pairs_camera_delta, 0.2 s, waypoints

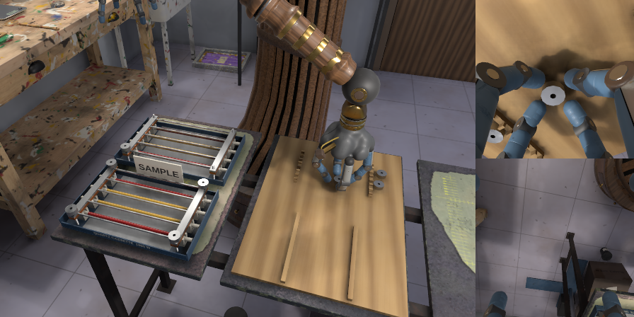R -417 -562 1415, 1 76 65, 63 50 -59, 195, tips 0 -110 179, 109 0 179, 0 109 179, -109 0 179. L 277 52 1013, 0 75 66, -100 -5 7, 37, tips 0 28 179, 28 0 179, 0 -28 179, -29 0 179. Camera 730, -1 -76 -65

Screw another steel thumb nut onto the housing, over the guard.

R: position x=+0 y=+0 z=+0 rotation rx=-0.1 ry=+0.0 rz=+0.0 | L: position x=+1 y=+1 z=+1 rotation rx=-0.1 ry=+0.0 rz=+0.0 grip=-9 thumb thumb_x=+0 thumb_y=-5 thumb_z=+0 index index_x=-5 index_y=+0 index_z=+0 middle middle_x=+0 middle_y=+5 middle_z=+0 ring ring_x=+6 ring_y=+0 ring_z=+0
